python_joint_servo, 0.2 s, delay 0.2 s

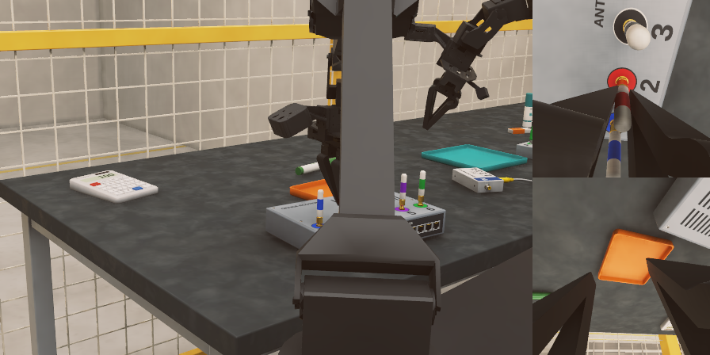R joints 39 8 103 -11 43 17, 442 -196 160, 42 17 -89, -46 89 -5, 36. L joints 49 40 63 0 78 120, 408 73 80, 0 1 -100, -95 32 1, 8. Camera -217 846 376, 69 -68 -26, -70 -71 2
right.servo_j([0.680, 0.139, 1.799, -0.196, 0.757, 0.303])
right.gripper.move(0.036)
left.servo_j([0.853, 0.697, 1.104, -0.006, 1.353, 2.098])
left.gripper.move(0.008)

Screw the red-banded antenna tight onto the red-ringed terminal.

left.servo_j([0.852, 0.697, 1.104, -0.002, 1.347, 1.211])
left.gripper.move(0.000)
